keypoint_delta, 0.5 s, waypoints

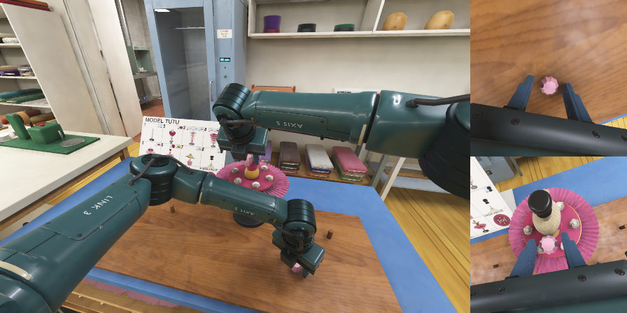R 35 254 448, 18 82 54, 95 -1 -30, 41. L 161 494 295, 16 98 13, 68 -1 -73, 48. Base. Camera 526, 0 49 87, 100 0 0

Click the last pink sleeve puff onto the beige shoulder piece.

R551465467435496508523496513 L500504501468501535534499465 B500500500
